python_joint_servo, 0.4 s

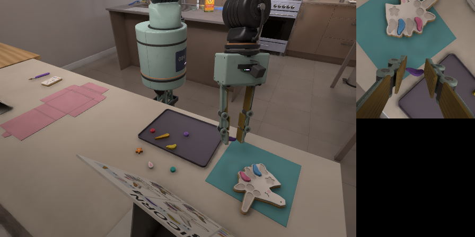R joints 38 45 119 -94 6 104, 602 -496 80, 16 -25 -95, -76 -65 4, 39. Torso joints 224. Camera 677 -951 486, -40 67 -62, 86 51 0
arm.servo_j([0.671, 0.779, 2.083, -1.647, 0.098, 1.820])
arm.gripper.move(0.039)
torso.move(0.224)

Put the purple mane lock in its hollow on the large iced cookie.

arm.servo_j([0.738, 0.789, 2.039, -1.785, -0.066, 1.601])
arm.gripper.move(0.033)
